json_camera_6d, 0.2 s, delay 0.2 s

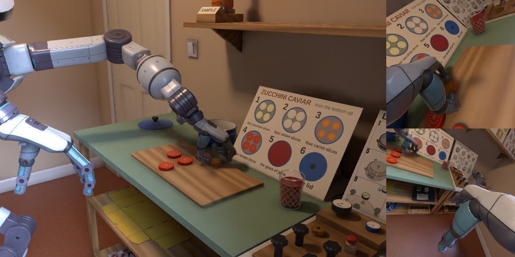R -299 124 764, 1 95 32, 100 -3 8, 119, tips 21 -14 152, 30 130 154, 6 130 155. L 82 124 1283, 2 95 31, -100 0 7, 21, tips 24 -29 133, 25 -87 135, 9 -54 84. Base. Camera 543, 0 -95 -32
{"right": {"position": [-0.299, 0.124, 0.764], "rotation": [-0.086, -0.314, 0.946, 0.996, -0.032, 0.080], "gripper": 0.119, "thumb": [0.021, -0.014, 0.152], "index": [0.030, 0.130, 0.154], "middle": [0.006, 0.130, 0.155]}, "left": {"position": [0.082, 0.124, 1.283], "rotation": [-0.070, 0.308, -0.949, -0.997, 0.001, 0.074], "gripper": 0.021, "thumb": [0.024, -0.029, 0.133], "index": [0.025, -0.087, 0.135], "middle": [0.009, -0.054, 0.084]}, "base": [0.000, 0.000, 0.000]}

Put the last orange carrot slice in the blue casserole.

{"right": {"position": [-0.299, 0.124, 0.764], "rotation": [-0.085, -0.314, 0.946, 0.996, -0.032, 0.079], "gripper": 0.119, "thumb": [0.021, -0.014, 0.152], "index": [0.030, 0.130, 0.154], "middle": [0.006, 0.130, 0.155]}, "left": {"position": [0.083, 0.092, 1.277], "rotation": [-0.078, 0.316, -0.946, -0.997, -0.002, 0.082], "gripper": 0.018, "thumb": [0.024, -0.031, 0.133], "index": [0.025, -0.085, 0.134], "middle": [0.009, -0.055, 0.084]}, "base": [0.000, 0.000, 0.000]}
